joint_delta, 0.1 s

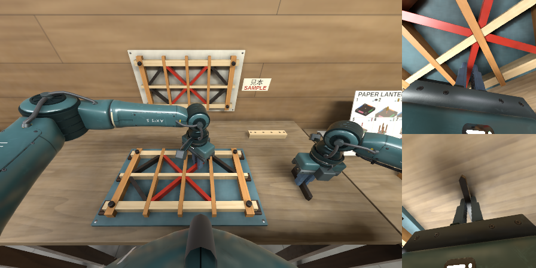R joints 71 79 -79 120 -97 85 45, 363 -348 18, 0 0 -100, -7 -100 0, 11. L joints 92 16 -100 95 -88 81 34, 429 10 29, 0 0 -100, 71 71 0, 11. Torso joints 323. Base. Head 0 40. Camera 114 0 441, 77 0 -64, 0 -100 0

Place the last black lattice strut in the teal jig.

R567497491517538544540489 L501500500501500500500514 E499500
